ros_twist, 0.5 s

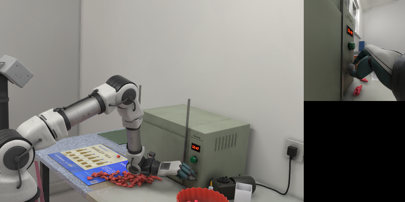R 971 14 67, 82 -19 -54, 25 -73 64, 7, tips 15 30 124, 17 62 125, 6 44 68, -10 40 60. Camera 288 -1230 693, 36 91 -21, 93 -35 6

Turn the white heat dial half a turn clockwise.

twist: {linear: {x: 0.000, y: 0.000, z: 0.000}, angular: {x: 0.00, y: 0.00, z: 0.00}}
gripper: {position: 0.015}
thumb: {thumb_x: -0.005, thumb_y: -0.054, thumb_z: 0.016}
index: {index_x: -0.005, index_y: 0.053, index_z: 0.018}
middle: {middle_x: 0.000, middle_y: 0.000, middle_z: 0.003}
ring: {ring_x: 0.000, ring_y: 0.000, ring_z: 0.003}
